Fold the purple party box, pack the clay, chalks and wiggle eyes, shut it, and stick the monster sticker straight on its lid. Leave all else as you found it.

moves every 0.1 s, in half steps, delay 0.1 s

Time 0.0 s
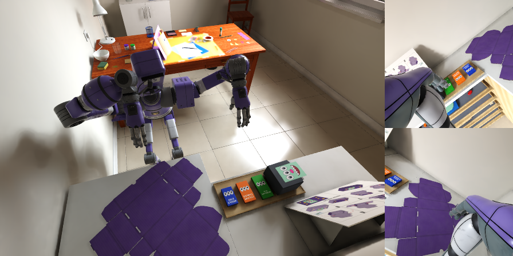C548 R448645374500600500523500403096t515488623i521606624m504606625r487607622e375629387 L550651405500600500477500597096t515512623i521394624m504394625r487393622e557643490

hold
R500496500 L500496500
R499488502e504494498 L499488502e499488502
R500478503e505488496 L499478502e498476506
R500468503e506478499 L500468503e497464508
R499462502e503470502 L500462503e497456508
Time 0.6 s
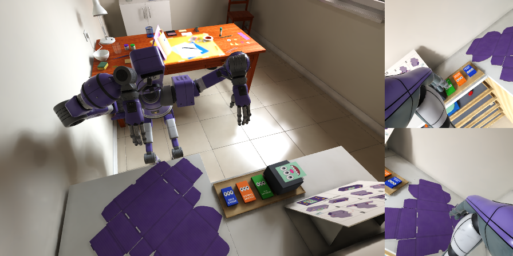C548 R448641374500600500523500403096t515488623i521606624m504606625r487607622e376628387 L550647405500600500477500597096t515512623i521394624m504394625r487393622e557640491

R500452500e504462505 L499452502e494446508
R500450500498500499500e505460506 L500450500498500499500e492444507
R500454500e502462507 L500452500e492448507
R500462500e501464506 L500460500e495454506
R500464500e502464504 L501462498e496456505
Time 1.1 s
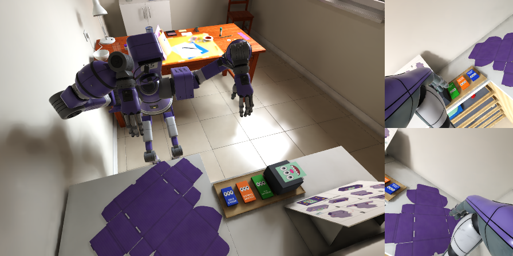C548 R448628375501600499523499403096t515488623i521606624m504606625r487607622e377618388 L550634405501600499477501597096t515512623i521394624m504394625r487393622e555625493

R500460500e501464506 L501462498e496456505
R500456500e502462507 L500458500e494452505
R500462500e502466504 L500462500e496456505
R500462500e501462506 L500460500e498456503
R500458500e501460506 L500460500e498454503
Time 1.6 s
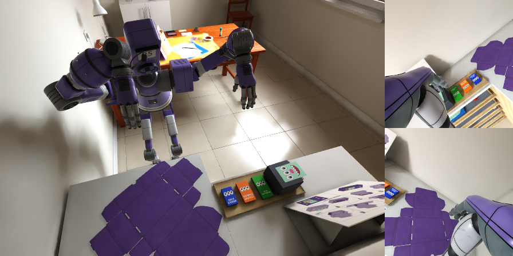C548 R448617375501600499523499403096t515488623i521606624m504606625r487607622e378608390 L550623405501600499478501597096t515512623i521394624m504394625r487393622e554612494

R500456500e501460506 L500456500e495452504
R500462500e501462506 L500462500e496456502
R500462497e501464506 L500462500e498458503
R500456497e502460507 L500456500e496454502
R500460500e502462507 L500458500e496456502
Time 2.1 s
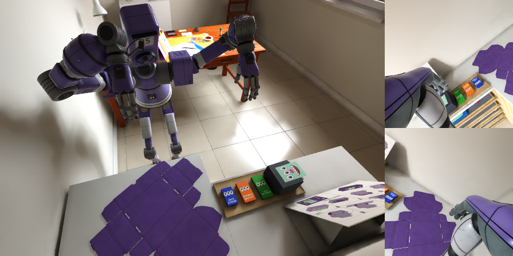C548 R448605374501600499523499403096t515488623i521606624m504606625r487607622e378597391 L550612405500600499477501597096t515512623i521394624m504394625r487393622e553600495

R500460503e501462506 L500462500e496458502
R500464500e502464504 L501466498e498460503
R501464498e502464504 L501462498e499458502
R501458498e501460506 L500456500e496454502
R500460500e501462506 L498460499e496456502
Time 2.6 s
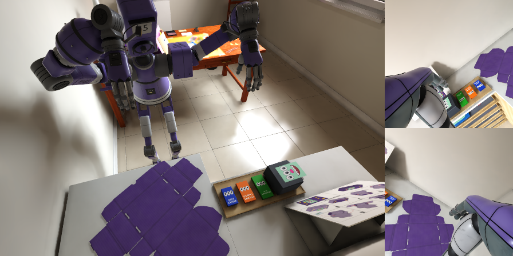C548 R448594374501600499523499403096t515488623i521606624m504606625r487607622e378587393 L550600405500600499477501597096t515512623i521394624m504394625r487393622e552588495

R500468500e499466504 L498468499e499460502
R500480497e496472502 L501480498e502468504
R500492497502500501500 L501492498502500501500e503482502
hold
hold
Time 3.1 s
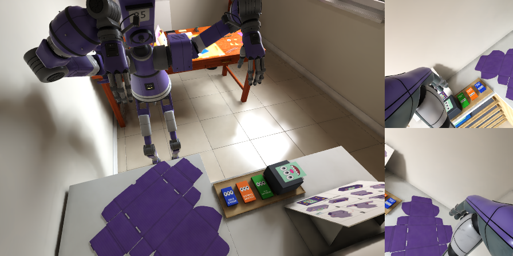C548 R448589374500600500523500403096t515488623i521606624m504606625r487607622e378579393 L550595405500600500477500597096t515512623i521394624m504394625r487393622e551578496

R500498500
L500496500
hold
B501501501
B504506506
B509513513
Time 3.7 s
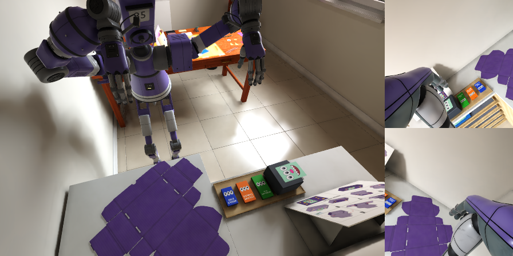C548 R448589374500600500523500403096t515488623i521606624m504606625r487607622e378579393 L550595405500600500477500597096t515512623i521394624m504394625r487393622e552578495

B515521519
R508500499 B519526524
B521530528
B522532530
B523533531
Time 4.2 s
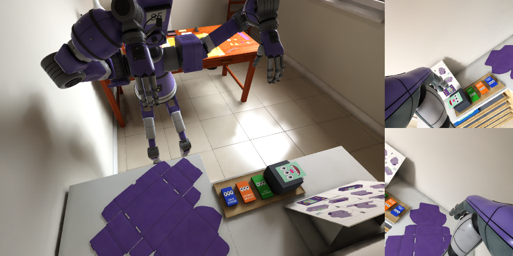C548 R471589370500600500530500405096t515488623i521606624m504606625r487607622e399579384 L570595408500600500470500595096t515512623i521394624m504394625r487393622e564578499

B522532530
B520529527
B517525523
B513519518
B509512512
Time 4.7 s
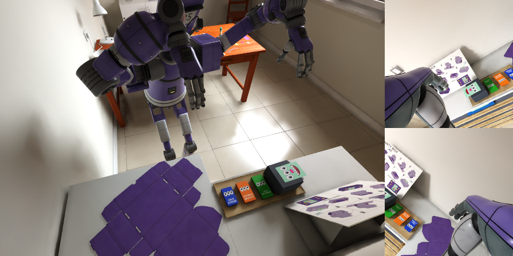C548 R503589368500600500540500408096t515488623i521606624m504606625r487607622e429579374 L597595417500600500460500592096t515512623i521394624m504394625r487393622e581578507

B504505505
hold
hold
hold
hold
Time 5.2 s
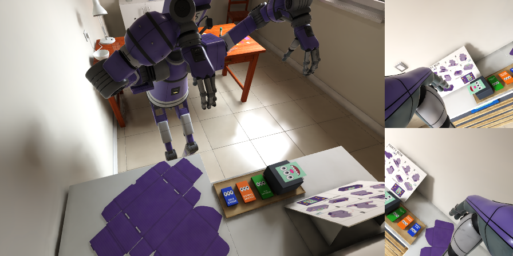C548 R508588368500600500542500409096t515488623i521606624m504606625r487607622e435579372 L601594419500600500458500591096t515512623i521394624m504394625r487393622e584578508

hold
hold
hold
hold
hold
R504504498502498497500
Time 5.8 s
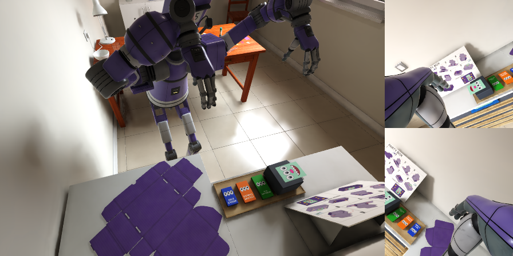C548 R508588368500600500542500409096t515488623i521606624m504606625r487607622e435579372 L602595419500600500458500591096t515512623i521394624m504394625r487393622e584578508

R508506496505498494500
R511510495509496492500
R515512493510496490500
R517516490512496487500
R521518488516494482500
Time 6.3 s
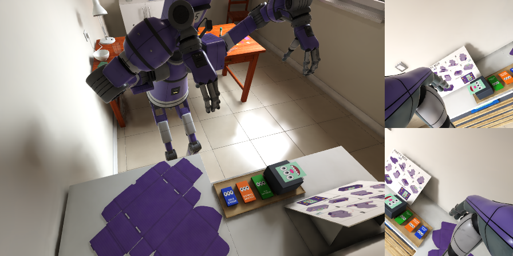C548 R512591367507600507545503411096t515488623i521606624m504606625r487607622e435582371 L602595419500600500458500591096t515512623i521394624m504394625r487393622e584578508

R524520488518494479500
R527520487521494475500
R526520485523494472500
R527520480525496469500
R525520476526498467500
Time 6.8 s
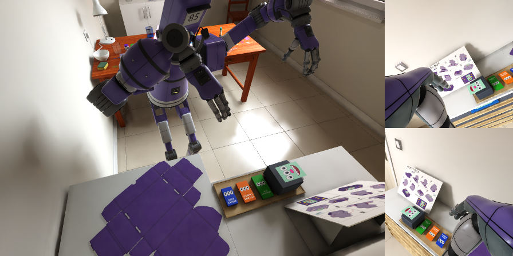C548 R520596364528592527552509415096t515488623i521606624m504606625r487607622e432593366 L602595419500600500458500591096t515512623i521394624m504394625r487393622e584578508

R523518472527500463500
R522516467530502460500
R515514459531504458500
R508514452530508455500
R501516444532512454500
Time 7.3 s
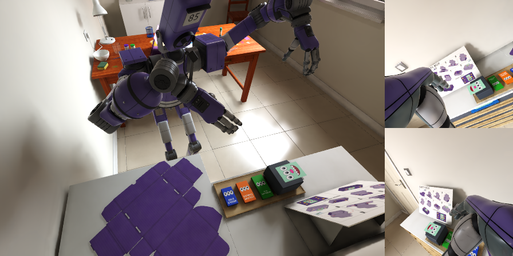C548 R526599357555569547554513417096t515488623i521606624m504606625r487607622e427610363 L602595419500600500458500591096t515512623i521394624m504394625r487393622e584578508

R490516436532516454500e458570509
R478518425530520452500
R466520415531526451500
R450526406531530451500
R432532400528534451500
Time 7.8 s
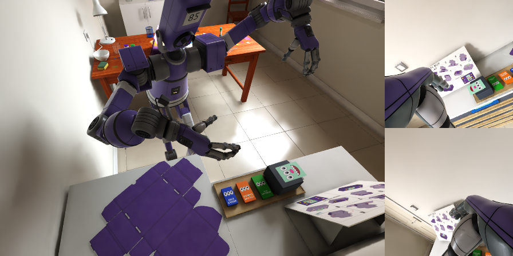C548 R522602335587517546544515412096t515488623i521606624m504606625r487607622e416630366 L602595419500600500458500591096t515512623i521394624m504394625r487393622e584578508

R416540398524540453500
R395548396522544454500e438556544
R379554398519546457500e437546548
R363558407518550459500
R348558413515554456500
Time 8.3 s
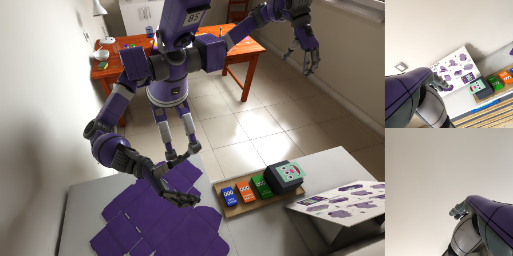C548 R494613305595471508515522403096t515488623i521606624m504606625r487607622e400647377 L602595419500600500458500591096t515512623i521394624m504394625r487393622e584578508

R347552425513554452500
R361542440515550446500e468516534
R377538452513546438500e483510520
R392538461512540429500e506518509
R414538472510534423500e526524499
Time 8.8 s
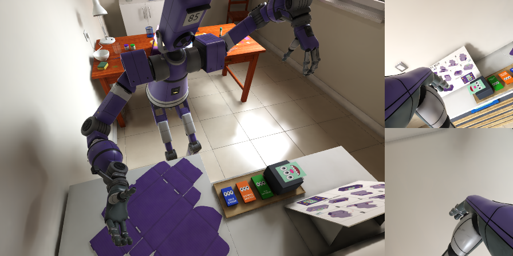C548 R457623287568435465485534407096t515488623i521606624m504606625r487607622e390655388 L602595419500600500458500591096t515512623i521394624m504394625r487393622e584578508

R433542480507532416500e541524488
R451548486505530412500e555522479
R467550491504528406500e571518468
R484538495499528403500e583508462
R488522499494532389500e594492453
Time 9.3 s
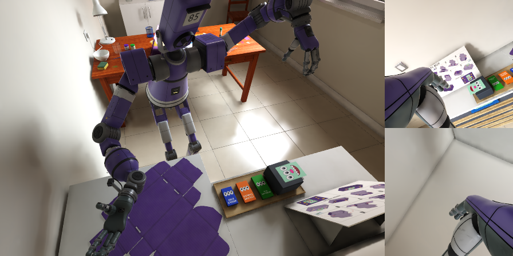C548 R435636282481415451495551414096t515488623i521606624m504606625r488607622e401660385 L602595419500600500458500591096t515512623i521394624m504394625r487393622e584578508

R482500504488536377500e592474449
R469492515485544365500e584460450
R460498528485550358500e568450455
R462516534494552369500e542448466
R470530535509546390500e519454474
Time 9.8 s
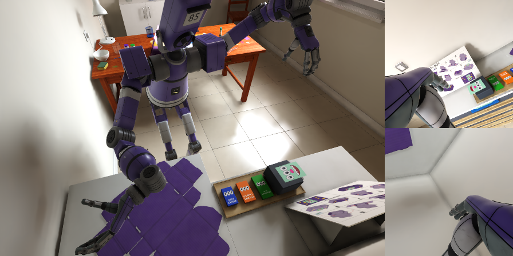C548 R422641288401492485512534407096t515488623i521606624m504606625r487607622e423653373 L602594419500600500458500591096t515512623i521394624m504394625r487393622e584578508

R478542531524530413500e499466484
R481544526533514435500e484474491
R481546523538504448500e476480495
R480546520539492457500e472486497
R480542520537484463500e469488502
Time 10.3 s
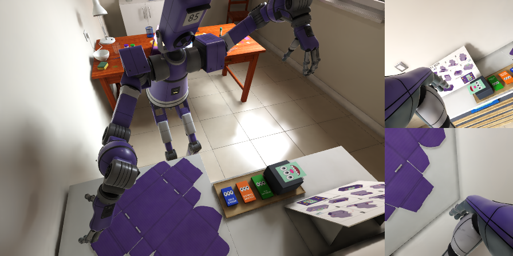C548 R417656297418556513521551416096t515488623i521606624m504606625r487607622e422645369 L602595419500600500458500591096t515512623i521394624m504394625r487393622e584578508

R481538519534480468500e468490504
R483536517531478468500e468492506
R483530517525478469500e469492505
R485524517520480470500e469492505
R487520515517480473500e474494505
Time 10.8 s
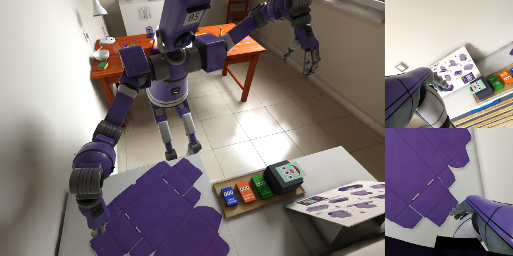C548 R413666302435574518553561441096t515488623i521606624m504606625r487607622e413642370 L602594419500600500458500591096t515512623i521394624m504394625r487393622e584578508

R491514513513482475500e476494505
R492510511511484475500e478494506
R492508511509486477500e481494506
R495504511505488479500e480494503
R496502509503490482500
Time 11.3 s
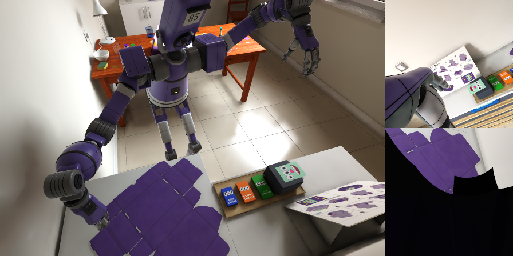C548 R411670305451585518575551458096t515488623i521606624m504606625r487607622e407640372 L602595419500600500458500591096t515512623i521394624m504394625r487393622e584578508

R495500506503490485500
R496500505504492488500
R498500503502496491500
R499500502502498494500
R500500500500498497500
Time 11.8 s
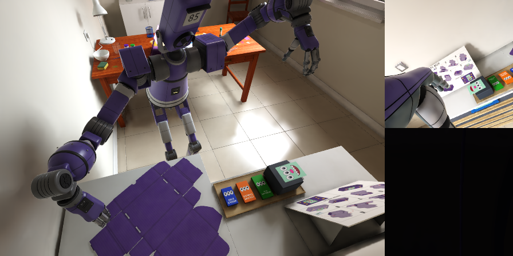C548 R410671307460590517583543464096t515488623i521606624m504606625r487607622e404640373 L602595419500600500458500591096t515512623i521394624m504394625r487393622e584578508

R502500501
R500500500500500500500
R500500500
hold
hold
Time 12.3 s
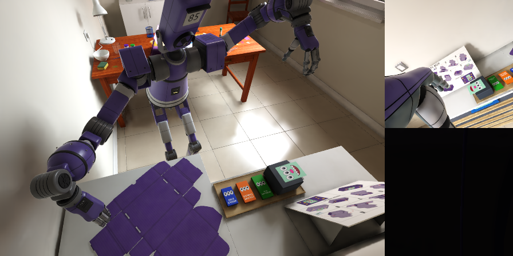C548 R410671307461591516584542465096t515488623i521606624m504606625r487607622e404640373 L602595419500600500458500591096t515512623i521394624m504394625r487393622e584578508

L503504502499498502500
L509510504499496504500
L516516509498492509500
L522526514498490513500
L528536516495486516500
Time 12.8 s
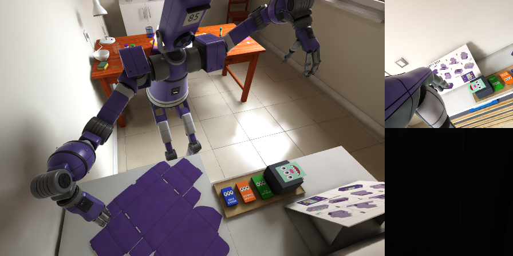C548 R410671307461591516584542465096t515488623i521606624m504606625r487607622e404640373 L604597420495600499454499589096t515512623i521394624m504394625r487393622e585580509

L531548515495484521500e515546513
L531558515497482525500
L527568510497480528500
L523582502496480532500
L516592495498482536500e521582495
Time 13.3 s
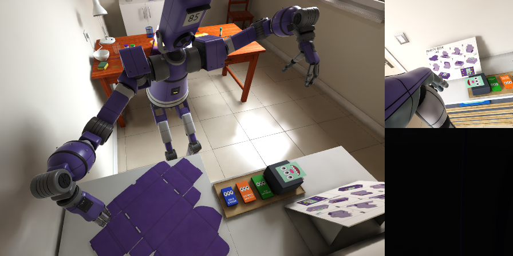C548 R410671307461591516584542465096t515488623i521606624m504606625r487607622e404640373 L611613424473596492441490580096t515512623i521394624m504394625r487393622e590595512

L505602484502484538500e520584483
Re500500500 L489604467502486538500e519590471
L471608451503490540500e515596459
L452602437506494539500e511590444
L431600422509498539500e506590430
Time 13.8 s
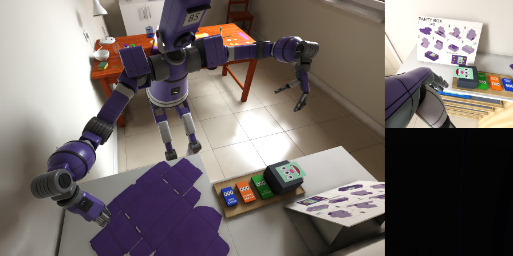C548 R410671307461591516584542465096t515488623i521606624m504606625r487607622e404640373 L607640415441580488440466572096t515512623i521394624m504394625r487393622e596620505

L413590409508504536500e501584414
L393576402512508531500e493576401
L371562398515512526500e486564391
L354550398515516521500e478550382
L342536401515520513500e468538375
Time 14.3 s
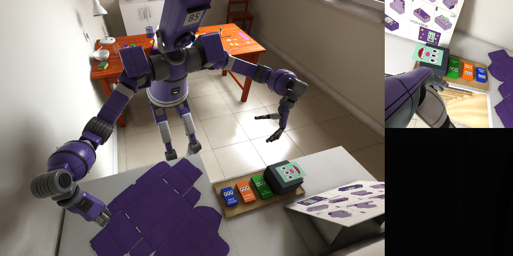C548 R410671307461591516584542465096t515488623i521606624m504606625r487607622e404640373 L577661389419559502459441570096t515512623i521394624m504394625r487393622e595642480

L333522413515522506500e461522374
L322514424516522499500e452508373
L326504439513522492500e446492378
L328500453512524487500e438480382
L336498469510524480500e432470390
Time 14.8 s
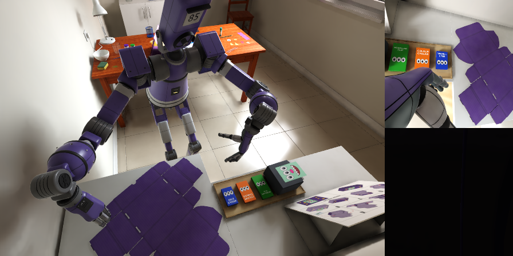C548 R410671307461591516584542465096t515488623i521606624m504606625r487607622e404640373 L530666369422556528474430567096t515512623i521394624m504394625r487393622e583646445

L349498483506522475500e429464404
L363498494501518471500e427458417
L373500501498516469500e424454424
L390502508495516469500e426452436
L407508511495514469500e429456448
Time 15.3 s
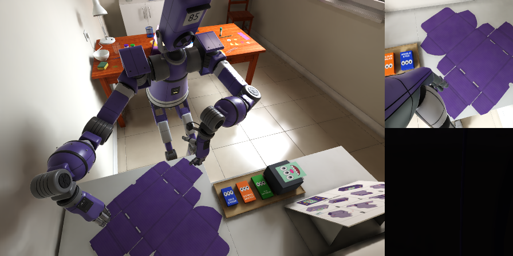C548 R410671307461591516584542465096t515488623i521606624m504606625r487607622e404640373 L492667367446572543469435570096t515512623i521394624m504394625r487393622e563636419

R500498500 L425506512492510470500e435456460
L433508513490510473500e438460467
L446508513491508476500e442468475
L460508510493506480500e453472483
L467506508490506483500e461474486
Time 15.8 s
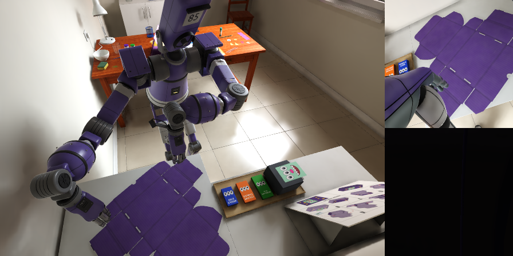C548 R410670307461591516584542465096t515488623i521606624m504606625r487607622e404640373 L475669370469585542461448576096t515512623i521394624m504394625r487393622e545625408

L476506505492504487500e470480490
L485504504494502491500
L493500502
L496500502500500497500
L500500500
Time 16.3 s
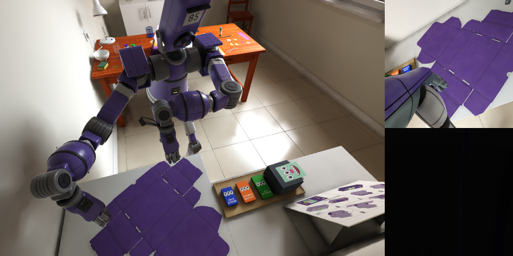C548 R410670307461591516584542465096t515488623i521606624m504606625r487607622e404640373 L470670371480591537458458581096t515512623i521394624m504394625r487393622e538620405

hold
hold
hold
Lt517491502i501493497m500497500
Lt548461497i502480490m500484497r499493498
Lt559431479i504471482m500471491r498479491
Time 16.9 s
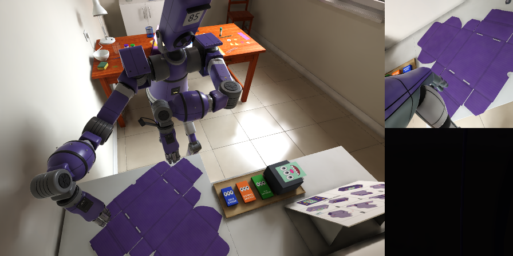C548 R410671307461591516584542465096t515488623i521606624m504606625r487607622e404640373 L470670371481591537458458580096t518511624i521393624m504393625r487393622e537620405

Lt538412459i505469476m500462482r496474486
Lt500420455m500470481r496473481
Lt482449468r497483486
Lt481476486m501493493r499489490
Lt489493497i500497496
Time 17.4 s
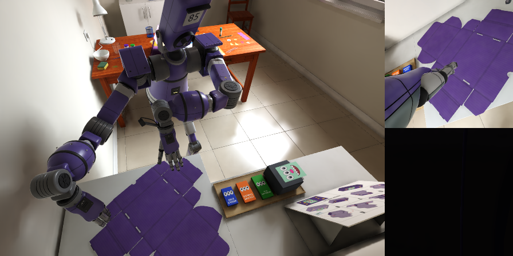C548 R410671307461591516584542465096t515488623i521606624m504606625r487607622e404640373 L470670371481591537458458580032t564401576i526360601m504348604r483358601e537620405

Lt494497500i500497496
Rt517509502i501507497m500503500r500501500
Rt548539497i502520490m500516497r499508497 Lt498499500
Rt559569479i504529482m500529491r498521491
Rt538589459i505531476m500538482r496526486
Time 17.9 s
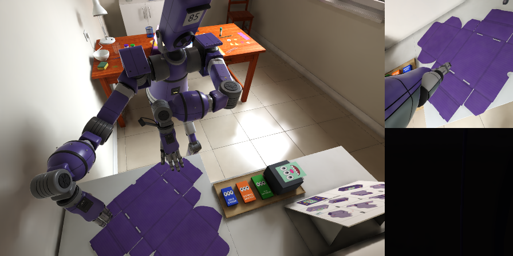C548 R410671307461591516584542465094t548508624i522617619m504616624r487611620e404640373 L470670371481591537458458580028t556396575i526360601m505346602r483355598e537620405

Rt500580455m500530481r496527481
Rt482551469
Rt481522488r499510491
Rt488507498i500503496m501502497r499504495
R500506500t493504499 L500506500
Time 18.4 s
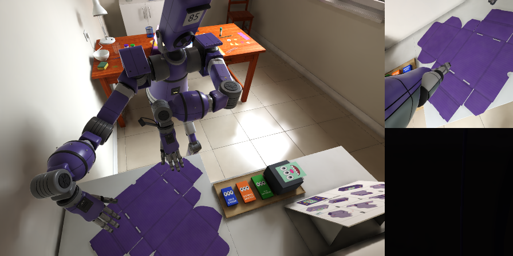C548 R410671307461591516584542465030t561601575i526640601m504652604r483644599e404640373 L470670371481591537458458580028t556396575i526360601m505346602r483355598e537620405

R500538500t496502499 L500540500
R500574500t498501500m500501499 L498574499
R500592500t499500500 L498590499
R498590499 L497588500499502502500
R497580500 L499580502e497556510
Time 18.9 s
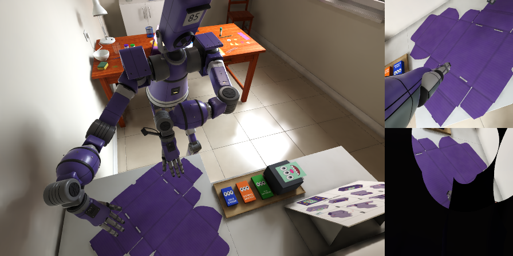C548 R410686307461591517584542465028t555604575i526640601m505654602r482644597e404646375 L470686371481591538458458580028t556396575i526360601m505346602r483355598e537628406

R499568502 L500570503e496556512
R496550502 L498552503e495548514
R493538502 L498538506e495542514
R493532502 L497530508e496532509
R495526504 L498526506m500503503
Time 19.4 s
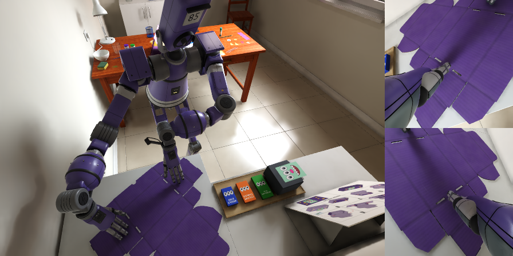C548 R409702307461591516584542465029t555604575i526640601m505654601r482644597e405651377 L469701372481591537459458581029t556396575i526360601m505345601r483355598e535642409

R496522502 L499524504m500503503
Rm500497504 Lm500504504
Rm500496505 L501514498m500505505
R502514501507500508500m499495506
Lm500506507
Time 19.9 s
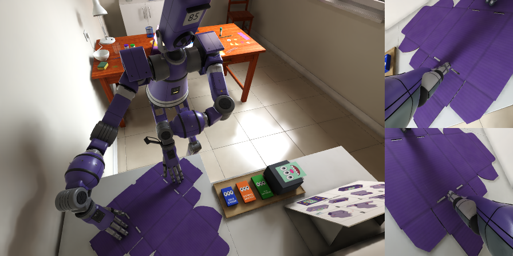C548 R408703307464592514585538464030t555604575i526640601m505656599r482644597e404652378 L468703373482593534458462583030t556396575i526360601m504343597r483355598e535644410

Rm499494506 L503510500511500505500m501507509
Rm499494507 Lm501508510
R499514504
R493514522506504509500m498495506e481510516 L508512509509506504500
R488514541506510509500m499494507 L513512519509510504500m501506508
R485512554507512508500 L514510525512512504500m500507508
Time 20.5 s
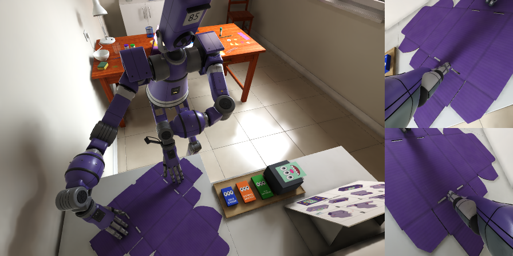C548 R408703309465592514584538463030t555604575i526640601m502657597r482644597e402653380 L469703373483593534460462583030t556396575i526360601m505343597r483355598e536643410

R485508558507512508500i501503496m503492510 L514510528512512504500m498509510e523518512
R485508558507512508500m504491511 L517508527509512504500m496509511e525524516
R487510558508512506500i501503495m504490512 L517508527509512504500i501497496m496510512e525522516
R490510557508512506500m505489513 L518510526510512503500m496511513e523514512
R492510558508512506500m506488514 L519510524510512503500i501497495m495512514
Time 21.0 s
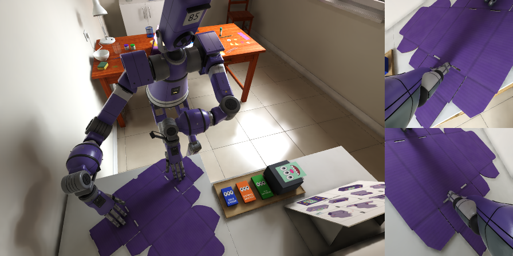C548 R405703323466592519579539452031t555604575i526641600m500658596r482644597e389660393 L473703379487592536470462588031t556396575i526359600m507341595r483355598e542646413

R493508560508512506500m506487515 L521510525510512503500i501497495
R495510561508512506500i500502497m507486515 L521510525512512501500m495513515
R495510561510512507500m507485516 L523510527512512501500i500497496m495515516
R499512559511512505500m507484516 L521510525512512501500i500500499m495516517
R501512560511512505500m507484515 L524510525512512501500m495517518
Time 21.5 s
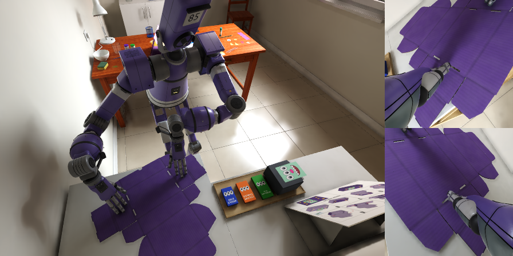C548 R404703337469592522572538442030t555604575i526641600m503655599r482644597e381663407 L478703385492593537482462591031t556396575i527358599m505342596r483355598e549647415

R501512560511510505500m506484515 L525510526512510501500m496517517
R502514561511510505500m506485514 L525512526512510501500i500499499m496518518
R505514561511510505500 L525512526512510501500m496518518
R507514562512510507500 L525512526513510499500m496518517
R507512562512510507500m504486513 L527514527514510501500
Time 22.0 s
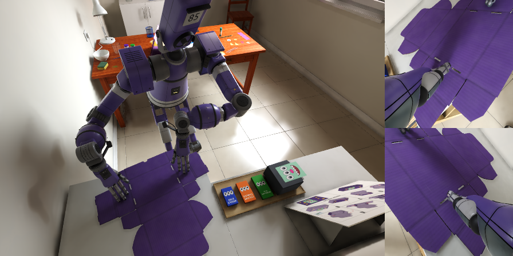C548 R405703352473593525565537434029t555604575i526641600m505653602r482644597e378667420 L484703390496593537493463593028t556396575i526360602m504345601r483355598e557646419

R508514560512510507500 L528514526514510501500
R511514560512510507500 L528514526513510499500m497517515
R513512559512510507500 L530514527514508498500e524494515
R515512558514510505500m504486513 L531514525516508499500e524492515
R519512556514510505500e497500528 L535514526516508499500e529496519
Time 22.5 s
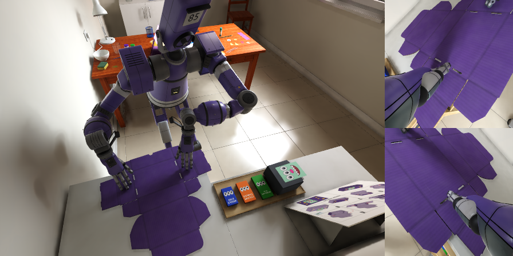C548 R408703366476593528557537427029t555604575i526641600m505653602r482644597e378670433 L491703395501593536504464593027t556396575i526360601m505348603r483355598e564645423

R524514555512508507500m503487513e488490523 L540516527516508499500e531498522
R530514554512506504500e490492520 L543516526514506498500e529496524
R531512550512506504500 L542516524514504498500m494515514
R520512534514502505500 L530514517
Rm506487512 Lm493515514
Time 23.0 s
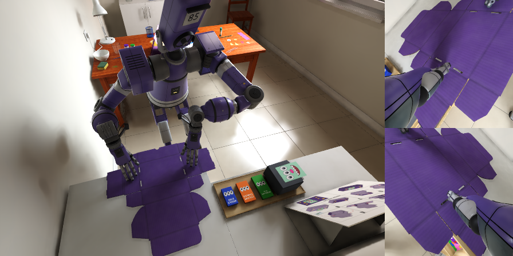C548 R414703378479593530550537421029t555604575i526641600m503653602r482644597e377671443 L499703399504593536513464592028t556396575i526360601m507347603r483355598e573643429

Lm493515513
Lm492515513
R499510504m507487512 L505512506
R497498490512494504500 L498500503515494496500
R492482474510488503500e475472447 L486484502514490498500m492514513
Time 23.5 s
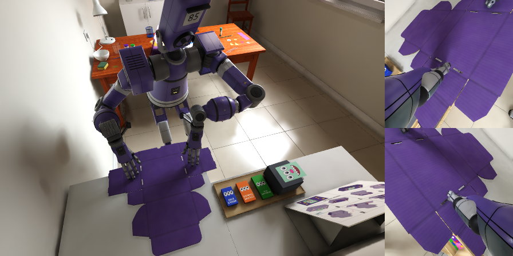C548 R415703380479593531549537421029t555604575i526641600m503653602r482644597e378671444 L501703400504593536513464592028t556396575i526360601m506347603r483355598e574643430

R482470457503484500500e466458445 L475472511511490498500m494513511
R477464443494482495500m501492506e477466453 L462466524507492498500m497509507
R475474429487480491500m496507494 L451472536501494498500m503493494
R474490417484478488500m494512489 L444488543497496500500m506487489
R475506409483478490500m494513488 L438504547494496501500m506487488
